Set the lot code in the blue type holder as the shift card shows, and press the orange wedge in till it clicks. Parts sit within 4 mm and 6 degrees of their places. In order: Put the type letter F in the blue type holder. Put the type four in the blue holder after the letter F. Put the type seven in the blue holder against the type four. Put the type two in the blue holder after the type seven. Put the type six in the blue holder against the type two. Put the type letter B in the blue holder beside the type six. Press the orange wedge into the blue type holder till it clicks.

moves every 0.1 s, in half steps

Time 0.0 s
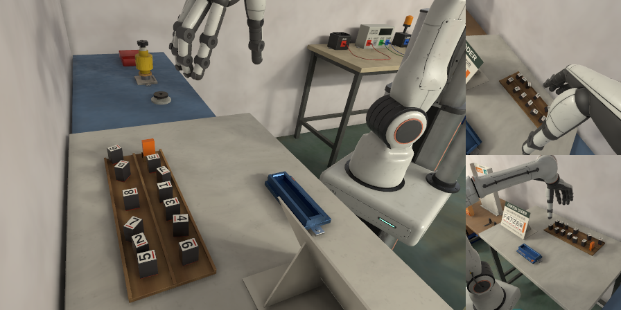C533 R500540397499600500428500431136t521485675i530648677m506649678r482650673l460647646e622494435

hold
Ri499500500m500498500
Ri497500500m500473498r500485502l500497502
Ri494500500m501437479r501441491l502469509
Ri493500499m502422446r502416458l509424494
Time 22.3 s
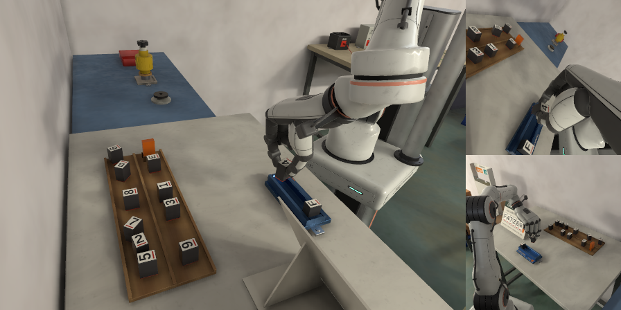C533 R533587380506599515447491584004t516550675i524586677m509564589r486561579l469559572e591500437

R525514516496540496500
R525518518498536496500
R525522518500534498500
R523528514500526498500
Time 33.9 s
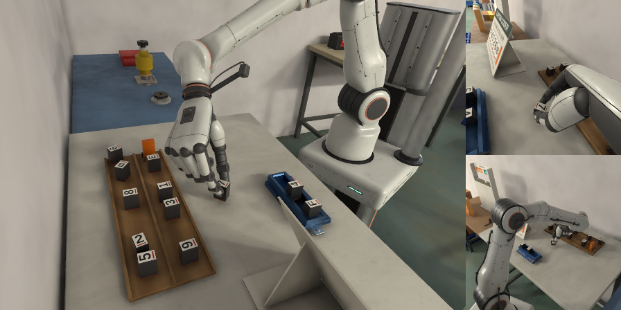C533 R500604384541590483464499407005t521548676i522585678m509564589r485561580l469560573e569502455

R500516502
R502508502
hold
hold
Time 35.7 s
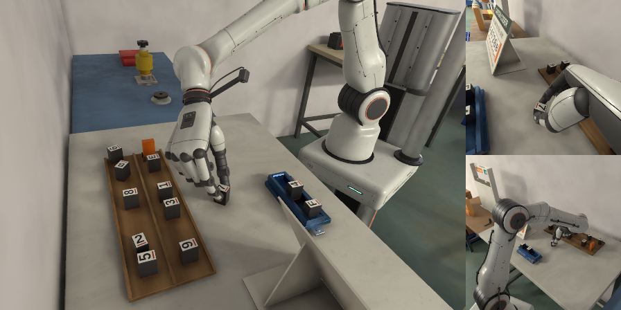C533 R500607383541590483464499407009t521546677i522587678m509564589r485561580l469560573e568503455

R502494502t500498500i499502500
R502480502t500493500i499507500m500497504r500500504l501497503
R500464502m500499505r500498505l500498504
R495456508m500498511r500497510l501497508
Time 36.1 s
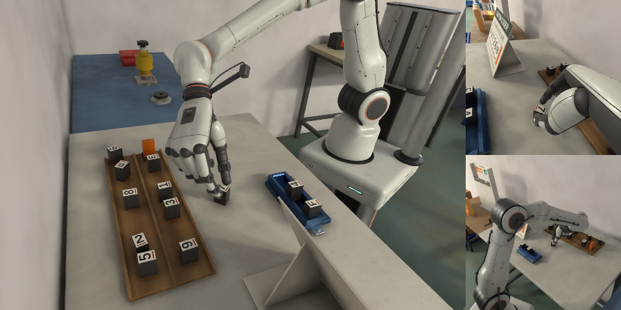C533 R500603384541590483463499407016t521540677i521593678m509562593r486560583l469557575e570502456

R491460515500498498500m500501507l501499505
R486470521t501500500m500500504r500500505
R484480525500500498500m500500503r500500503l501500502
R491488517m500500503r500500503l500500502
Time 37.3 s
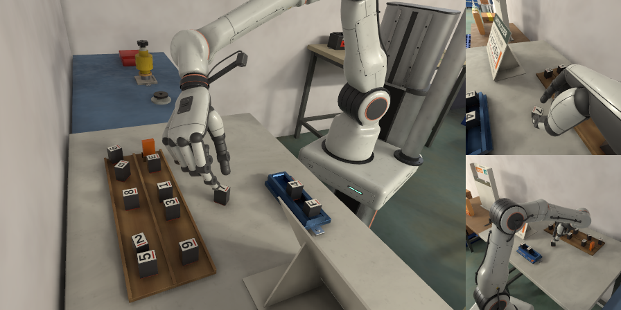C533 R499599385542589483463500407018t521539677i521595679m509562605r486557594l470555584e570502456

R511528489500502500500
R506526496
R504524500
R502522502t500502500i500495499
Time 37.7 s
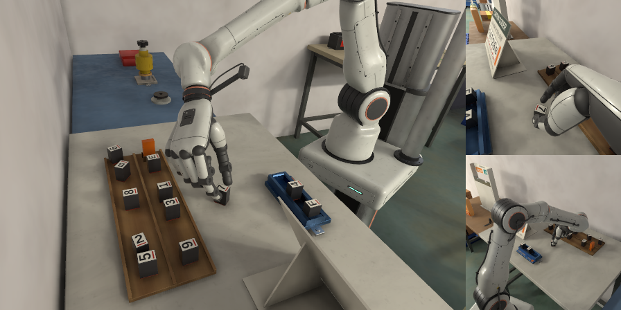C533 R501605383542589483462500408018t521539677i521595679m509562605r486557594l470555584e569502455

R500512502t500508500i501489499
R500504500t500505500i501493500
Rt500506499i500494499m500500499r500501499l500500499
Rt500501500i500499500m499500501r500501500l501500500
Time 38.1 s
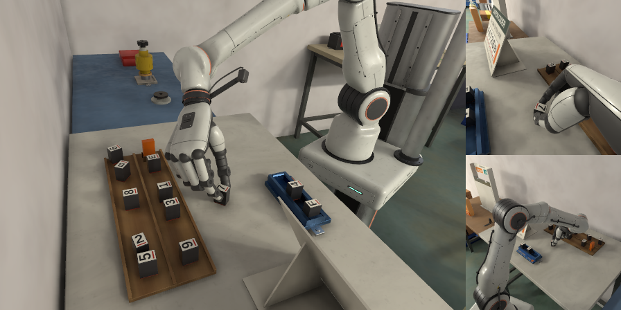C533 R500607383542589483462500408008t522545676i522587678m509562605r486557593l470555584e568503455

R502498502t500499500i500495500
Rt500507498i501492498m500500499r500500499l500500499
Rt502517495i503483494m500499495r500500496l500500497
Rt503525492i504479491l501500496
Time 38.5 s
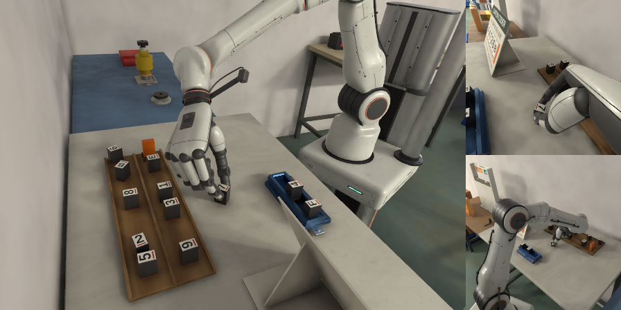C533 R500607383542589483462500408006t521545676i522584678m509562604r486557592l470555583e568503455

Rm500500495r500500496l501501496
Rt502524492i503479492m500500495r500500496l501501496
R502494500r500501496
R502482500m500500496r500501496l501501497
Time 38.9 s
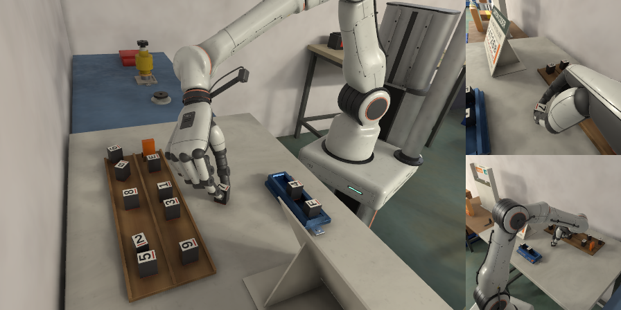C533 R500607383542589483462500408004t521547676i522584677m509561597r486558586l470556578e568503455

R502466502m500500496r500501496l500501497
R506462504
R512470505502502500500m500500496r499501496l500501497
R519492507504502500500
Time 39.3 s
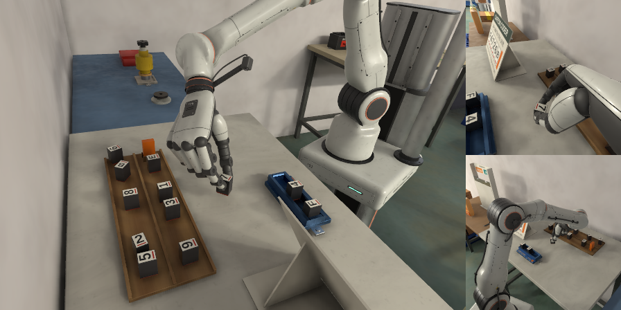C533 R502600384542589483461501408005t521547676i522584677m509562593r486558582l470558574e572501456

R523512510504500498500m500501497r499501497l500501498
R517524507
R508522503502500500500t503523492m500502498r500502499l500501499
R504518500
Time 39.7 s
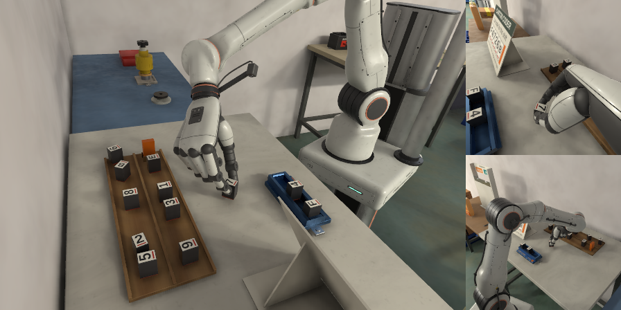C533 R505605385542589485461503408005t521547676i522584677m509563590r486560580l469559572e573500456

R502514500
R502508502
hold
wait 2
R500500500t503517495i503484495
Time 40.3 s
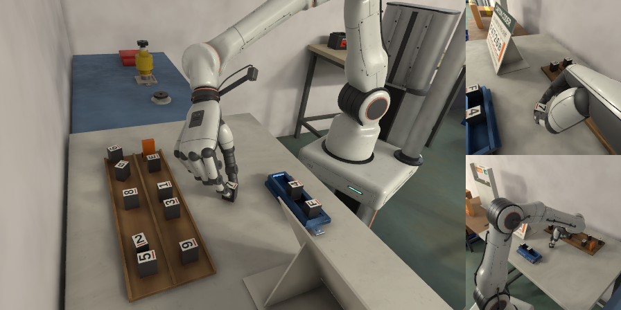C533 R505607385542590485461503408006t521547676i522584677m509564590r486560580l469559572e572501456

Rt501506499i501494499
Rt500499500i500501500
hold
Rt500498499i500501499
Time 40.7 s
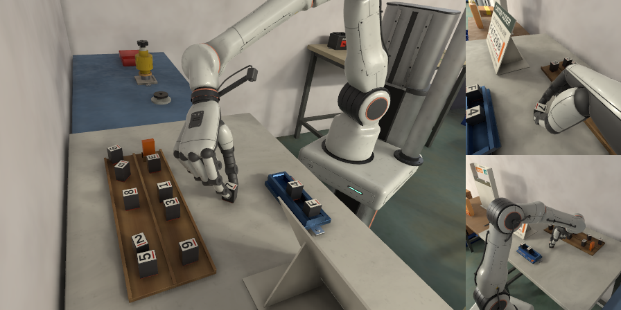C533 R505607385542590485461503408008t521545676i522586678m509564590r486560580l469559572e572501456

R502496502t500498500i499502500
R502484502t500495500i499506500m500499502r500499502l500499502
R502466502t500494500i499507500m500501505r500498506
R502448500t500496500m500500507r500498505l501497507
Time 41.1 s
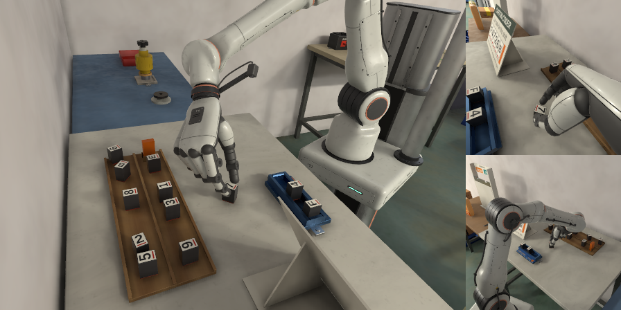C533 R505605385542590485461503408014t521542676i522590678m509563591r486560581l468559573e574500457

R500438500t500498501m500499505r500498509l501499504
R502446500m500496507r500499507l501498507
R502458502i500500501m500498506r500499506l501499506
R502478502m500498506r500500503
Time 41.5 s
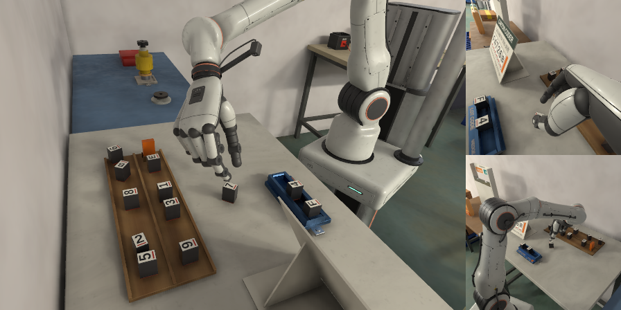C533 R505593385542590485461503408018t521538677i522594678m509561599r486557591l469556580e578498458

Rm499500503r500500502
Rm499501503l500500501
Rr500500501
Rt501499500i500501500m500501502
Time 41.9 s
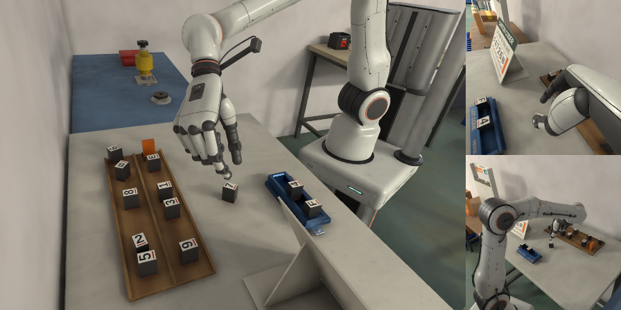C533 R505592385542590485461503408018t521538677i522595679m509561604r486557593l469555584e578498458

R502498500500506502500t500496500i499504500m500501502
R504500500502512504500
R508500501504520506500i500502499
R510500501505528510500
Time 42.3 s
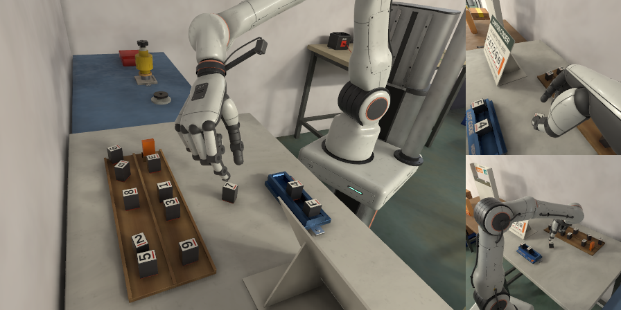C533 R505592385538591483453503412024t521535677i521598678m509562606r486557594l469555584e583497459

R510498501507532513500
R510500503509534513500
R508502501509536513500
R508502501511536513500
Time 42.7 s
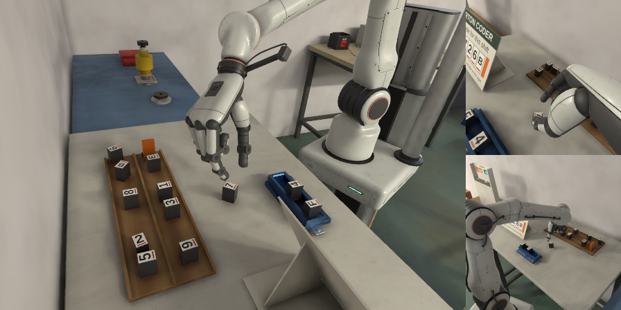C533 R506593385526594480432503427024t521534677i522598678m509562606r486557594l469555584e597494463

R508500501513536511500
R508500499513534511500
R506500498511530509500
R504500498511528509500
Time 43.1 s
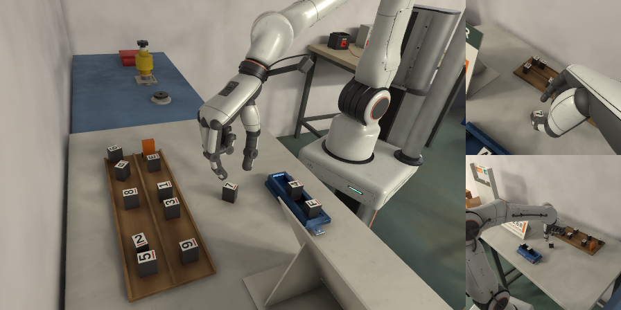C533 R507593385514597483415503447024t521534677i522598678m509562606r486557594l469555584e606494467

R504502498512528507500
R504500498512526507500
R504502498512528505500
R504502498514530505500
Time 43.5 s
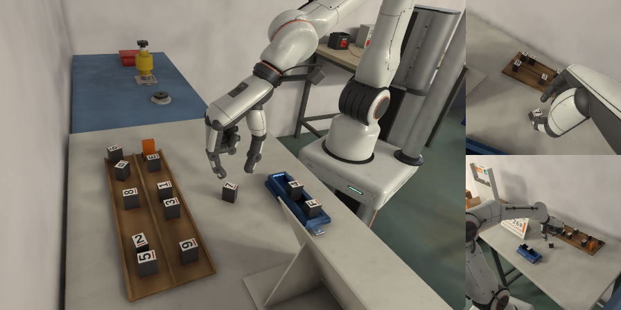C533 R508593384507599488406503466024t521534677i522598678m509562606r486557594l469555584e608494469

R504502498516532505500
R504502496516534503500
R502502496516536503500
R500504498516536501500
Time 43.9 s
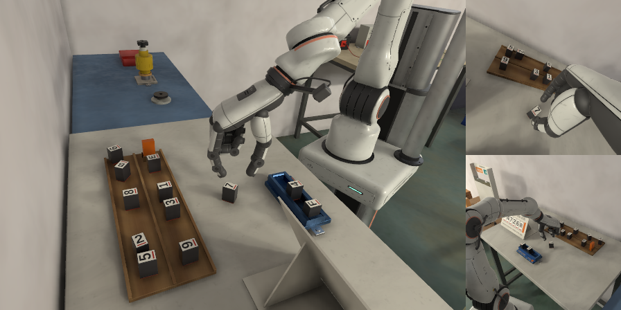C533 R508594384502600497400502491024t521534677i522598678m509562606r486557594l469555584e604494466

R500504498518536499500
R502504496518536499500
R502504496516536497500
R502504498514534497500
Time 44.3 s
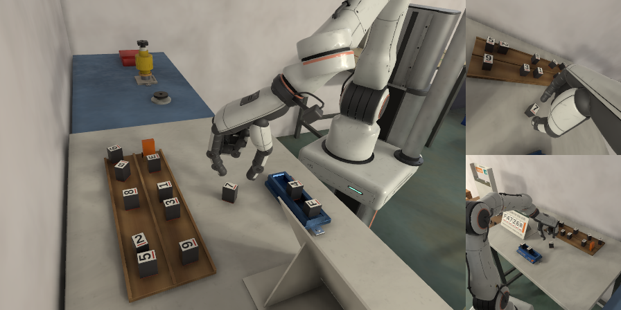C533 R508595383503600507402502519024t521534677i522598678m509562606r486557594l469555584e597495456

R502506498514530495500
R502506500510522495500
R500504500506514496500
R502502502
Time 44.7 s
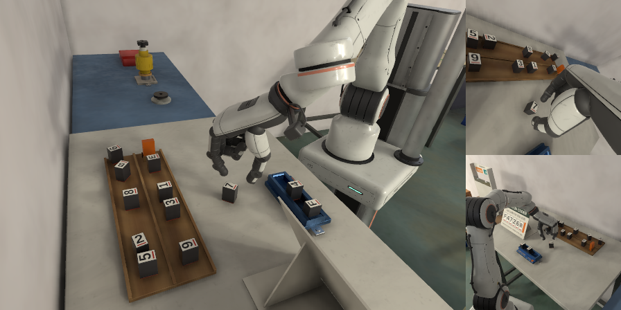C533 R509596383507599513407502536024t521534677i522598678m509562606r486557594l469555584e592497448

hold
hold
R500498502
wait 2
R500498504
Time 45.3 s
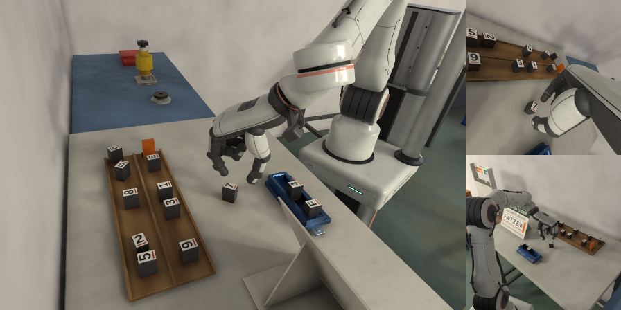C533 R509596383507599513407502536024t521534677i522598678m509562606r486557594l469555584e592497448

R498498504
hold
hold
R494512506
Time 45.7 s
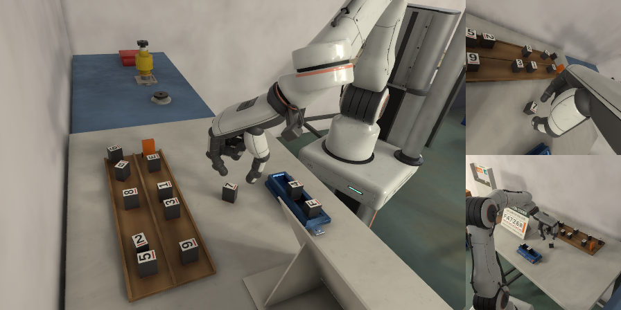C533 R508596384507599513407502536024t521534677i522598678m509562606r486557594l469555584e592497448

R485526509500498500500
R485534509
R492532505500498500500
R498530504
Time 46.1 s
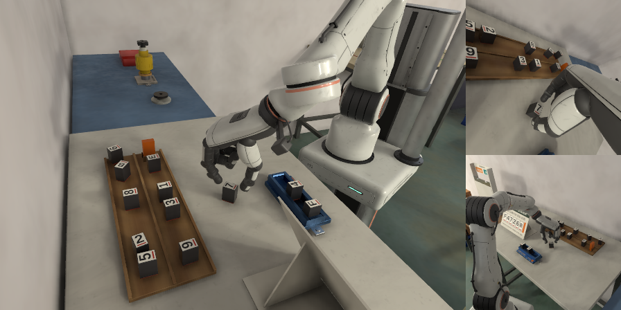C533 R506604385508599514406503535024t521534677i522598678m509562606r486557594l469555584e590497446

R500526502t500504500i499499500
R502516502500500502500t500510500i499493500
R502506502t500512500i500490501
Rt500505500i500490500
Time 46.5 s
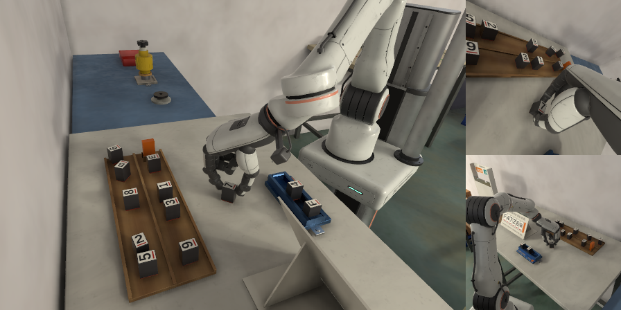C533 R506607385507599514406502535013t521543677i521593678m509562606r486557594l469555584e589498445

Ri500498500
Rt501509497i501492497m500500498r500500499l501500499
R500496502t502520494i502484494m500499495r500500496l501501496
R500482502t503526492i504477492
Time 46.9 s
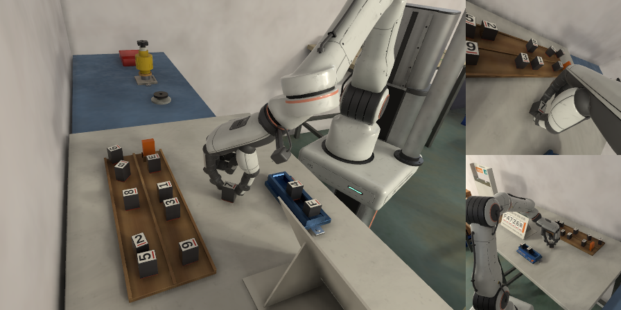C533 R506606385507599514406502535010t521544676i522590678m509562603r486557591l470556582e589498445

R502466502500498500500i504477492m500500495r500500496l501501496
R510452503500494500500i504477492m500500495r500500496l501501497
R520446505500488500500r500500496l501501497
R533456511500478500500m500500496r500501496l500501497
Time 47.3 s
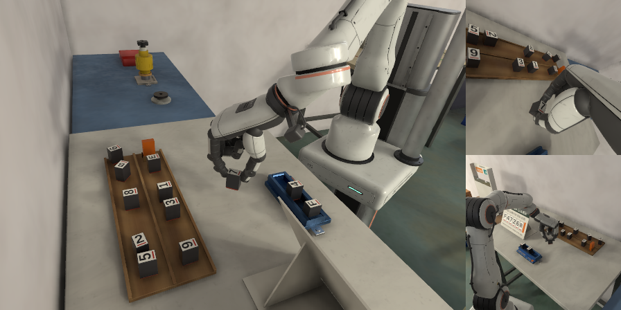C533 R509596386506599514404501528010t521545676i522590678m509562597r486557586l470557578e593496450

R545470513500470500500m500500496r500501496l500501497
R553480516500464500500
R557484518500462498500m500500496r499501496l500501497
R559490518500462498500
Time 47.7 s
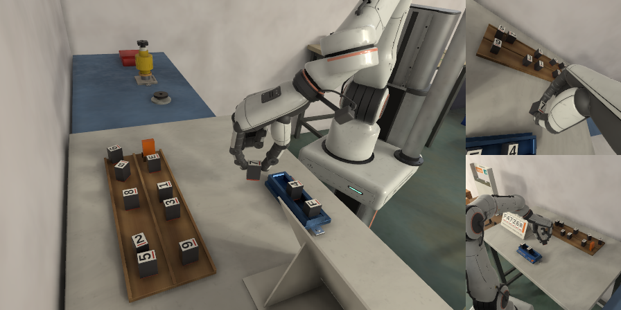C533 R518593388502599516400501504010t521545676i522590678m509562593r486558583l470558575e603494464

R557494516498464498500m500501497r499501497l500501497
R557498516498464498500
R557502516500464498500m500502498r500502499
R555508514500466498500
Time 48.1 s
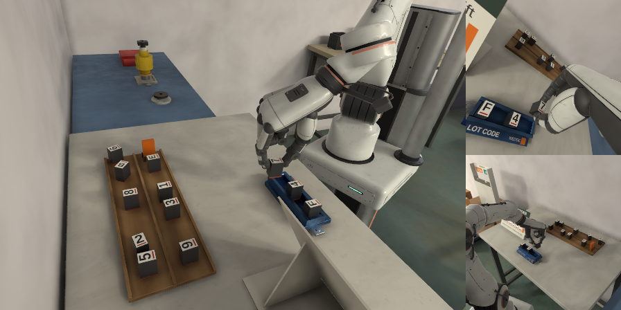C533 R532593392497599516404501473011t521545676i522590678m509564590r486559580l469559572e612495479

R549512512498468498500
R537516509498478498500r500502499
R528518506500488498500
R514514501500496498500
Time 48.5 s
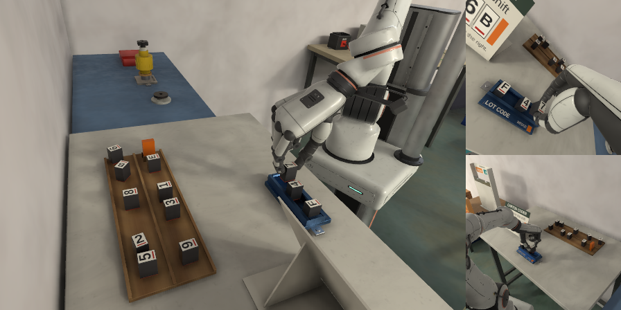C533 R540596394495599515409502459011t521545676i522590678m509564589r486561579l469559572e616497488

hold
hold
hold
hold
hold
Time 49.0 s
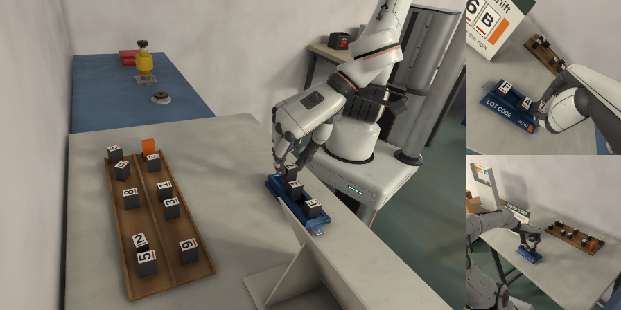C533 R540596393495599515408502460011t521545676i522590678m509564589r486561579l469559572e616497488

R500500500
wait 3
R502506496500502500500
R503514492498506500500
R503518492
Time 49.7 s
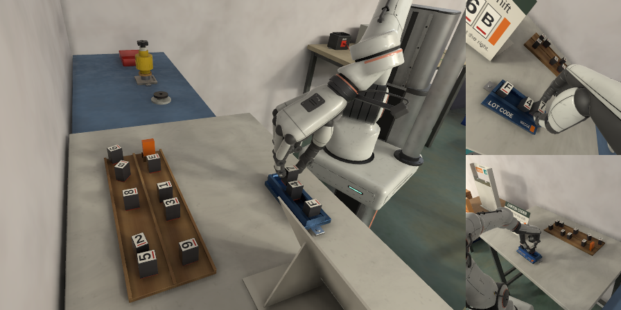C533 R540597393496599515408502461011t521545676i522590678m509564589r486561579l469559572e615496487

R502518496
R502518498
R502516498
R505510490
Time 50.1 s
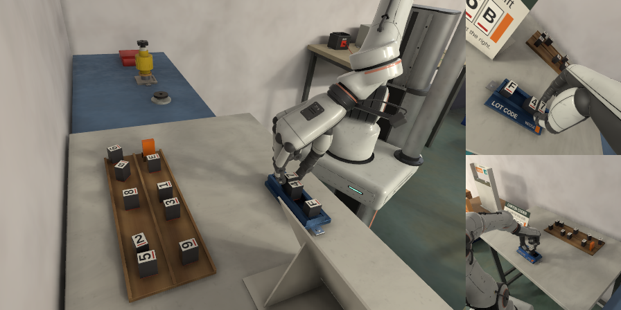C533 R541602392496599515407502462011t521545676i522590678m509564589r486561579l469559572e614496484

R507506483
R510502477
R510500477
R510500477
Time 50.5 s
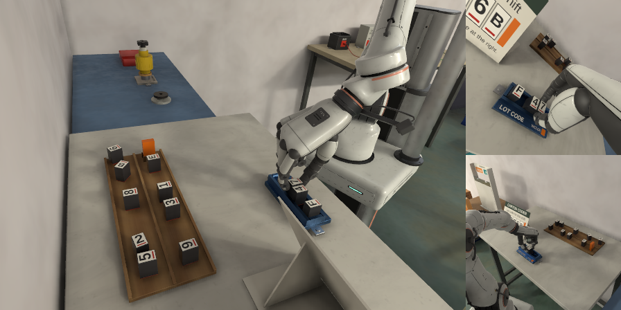C533 R543603387496599515407502462011t521545676i522590678m509564589r486561579l469559572e611495481

R510500477
R510498475
R510498479
R507500486
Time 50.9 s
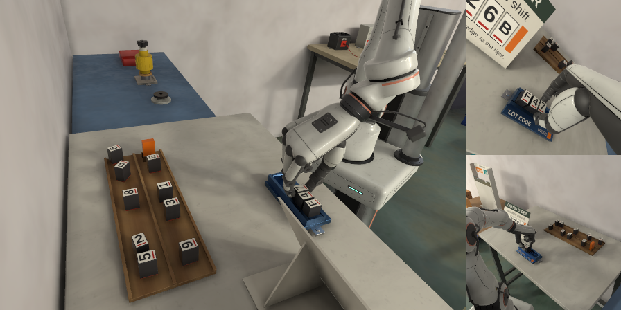C533 R545603382496599515407502462011t521545676i522590678m509564589r486561579l469559572e609494477

R502502494
R500502498
hold
hold
R500500500t502512497i502488497
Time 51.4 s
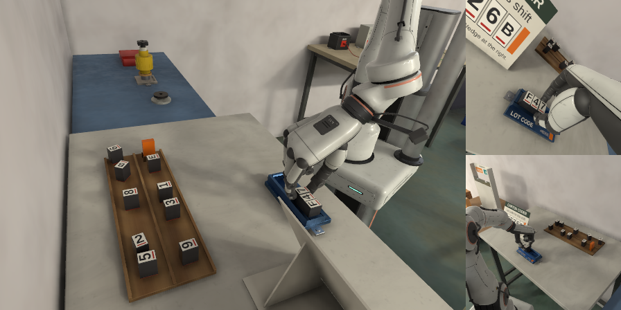C533 R546603381496599515407502462011t521545676i522590678m509564589r486561579l469559572e609494476

R500502500t501500500i500499500
Rt500499500i500501500
Rt500498500i500501500
Rt500498500i500502500
R500496502t500498500i500502500
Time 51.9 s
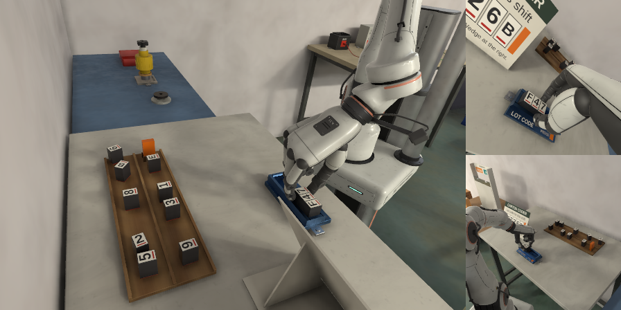C533 R546604380496599514407502462015t521542677i522593678m509564589r486561579l469559572e609494476

R500480502t501493500i500507500m500497504r500498505l500498505
R498462502i500505500m500499505l500498504
R486450497m500497511r500497510l501497508
R469448490498498500500t500502500i499497500m499500513r500498511l501498509
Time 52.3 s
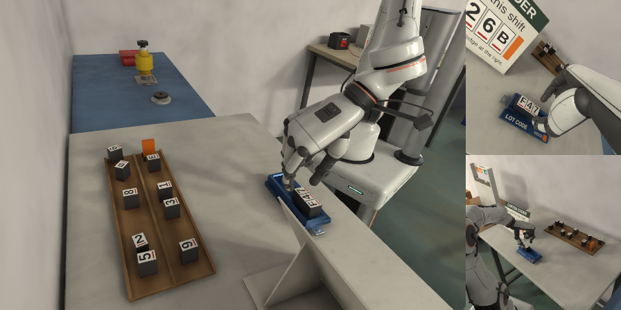C533 R544595380496599514408501462023t521535677i522598678m509561598r486558587l469556578e610494479

R439452479488496499500t500508499i500494499m499500509r500498508
R416460474480496498500t500503500i500498500m500501505r500499504
R402470471474494502500t500505499i500495499
R398478468469492506500t500498500i499500500
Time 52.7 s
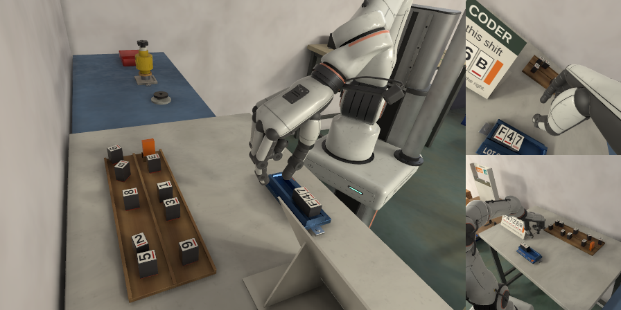C533 R526588373496600499409496458015t521541676i522594678m509561605r486557594l470556584e610494475

R398484468467492506500
R398490468468492504500
R410494471474492500500
R425496478480494496500
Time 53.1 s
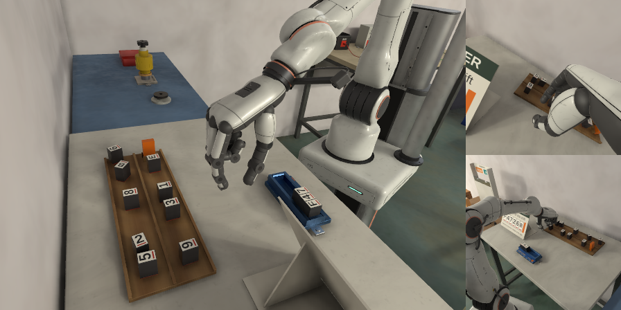C533 R506586365498598480412489453018t521539676i521594678m509562605r486557594l470556584e605494466

R431496479485496493500
R428500476487496489500
R426502474487494487500
R416506470485494483500
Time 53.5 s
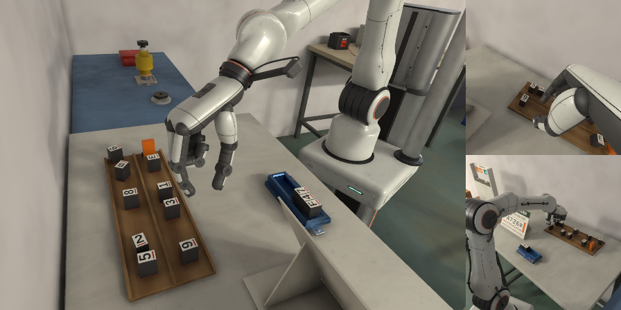C533 R490586359509595472413493450018t521539676i521594678m509562605r486557594l470556584e592495457

R403510463484494477500
R401518460484494479500
R411526461485496485500
R436528467489498491500
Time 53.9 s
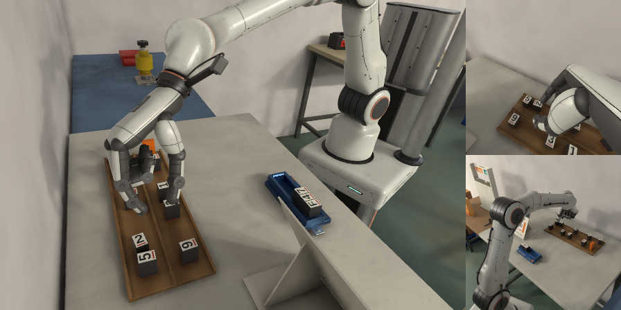C533 R471590350524590464415501447018t521539676i521594678m509562605r486557594l470556584e569504446

R466528477492500497500
R485520487
hold
hold
